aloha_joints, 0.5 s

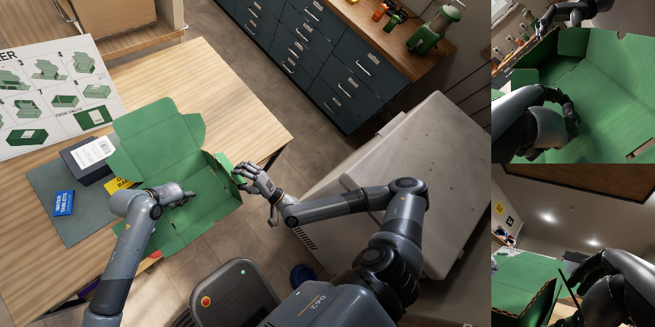R joints 16 80 -69 130 99 57 -28, 482 -186 866, 74 48 -46, 55 -6 83, 45, tips 18 17 124, 27 80 125, 6 78 125, -15 79 121. L joints 35 37 -42 98 78 -66 -42, 534 31 807, 0 -8 -100, -5 100 -8, 0, tips 35 -77 94, 30 -110 120, 6 -40 64, -13 -38 59. Torso joints 625. Base. Camera 310 90 1645, 23 -38 -89, -57 -80 20
[0.619, 0.639, -0.736, 1.713, 1.358, -1.152, -0.735, 0.00, 0.035, -0.077, 0.094, 0.030, -0.110, 0.120, 0.006, -0.040, 0.064, -0.013, -0.038, 0.059, 0.287, 1.390, -1.208, 2.264, 1.730, 0.997, -0.486, 0.47, 0.018, 0.017, 0.124, 0.027, 0.080, 0.125, 0.006, 0.078, 0.125, -0.015, 0.079, 0.121, 0.625, 0.000, 0.000, 0.000]

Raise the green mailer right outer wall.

[0.628, 0.636, -0.757, 1.703, 1.335, -1.162, -0.726, 0.00, 0.035, -0.078, 0.095, 0.029, -0.098, 0.124, 0.006, -0.040, 0.064, -0.013, -0.038, 0.059, 0.339, 1.461, -1.198, 2.315, 1.837, 0.843, -0.648, 0.36, 0.017, 0.026, 0.123, 0.027, 0.076, 0.124, 0.006, 0.077, 0.124, -0.014, 0.074, 0.121, 0.625, 0.000, 0.000, 0.000]
